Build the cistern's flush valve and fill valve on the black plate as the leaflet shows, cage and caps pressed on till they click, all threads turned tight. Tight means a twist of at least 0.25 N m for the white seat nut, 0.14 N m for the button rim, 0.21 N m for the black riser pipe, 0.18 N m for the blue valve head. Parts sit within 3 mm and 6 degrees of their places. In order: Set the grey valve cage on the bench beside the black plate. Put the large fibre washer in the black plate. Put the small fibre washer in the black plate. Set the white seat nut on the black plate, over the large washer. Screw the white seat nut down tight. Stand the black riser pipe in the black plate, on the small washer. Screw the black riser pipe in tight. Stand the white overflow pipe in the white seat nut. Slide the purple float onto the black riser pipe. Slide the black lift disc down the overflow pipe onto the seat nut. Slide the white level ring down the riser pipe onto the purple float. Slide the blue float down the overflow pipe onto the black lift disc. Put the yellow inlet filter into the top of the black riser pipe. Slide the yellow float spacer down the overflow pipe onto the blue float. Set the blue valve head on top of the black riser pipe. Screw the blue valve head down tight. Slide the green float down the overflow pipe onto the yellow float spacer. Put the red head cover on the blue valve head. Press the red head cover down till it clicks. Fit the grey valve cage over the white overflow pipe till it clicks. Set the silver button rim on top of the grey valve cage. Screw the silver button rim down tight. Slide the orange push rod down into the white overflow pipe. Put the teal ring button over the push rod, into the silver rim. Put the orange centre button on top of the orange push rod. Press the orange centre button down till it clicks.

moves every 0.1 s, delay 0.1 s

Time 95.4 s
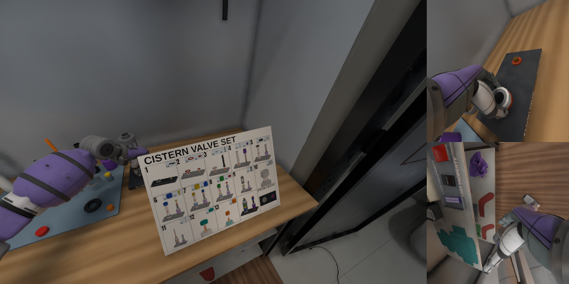C537 R528665239404512525517597515096t515488623i521606624m504606625r487607622e576586167 L423619358499600500455500411048t516486625i524423626m506423625r490459558e393574265 E509537

L500500499500550499500
L500500499500549499500
L500500499500534499500
L500499500500514500500
hold
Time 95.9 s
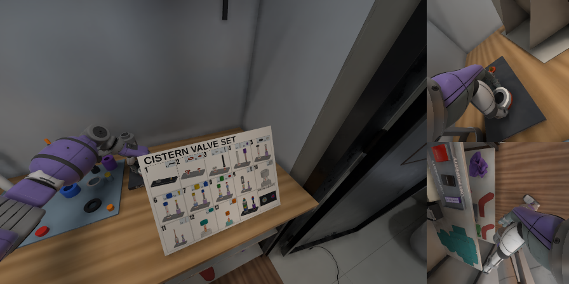C537 R527665239404512525517598515096t515488623i521606624m504606625r487607622e576586167 L423619358501600501407501464048t516486625i524423625m506423625r490458556e400571278 E509537

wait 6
Lt500483498i499508499m500509498
L499499500500501500500t500498500i500501500m500501500
L499499499500502500500t500501500i500499500m500499500
L500499500500498500500t500501500i500499500m500499500
L499500500500480500500t500502500i500498500m500498500
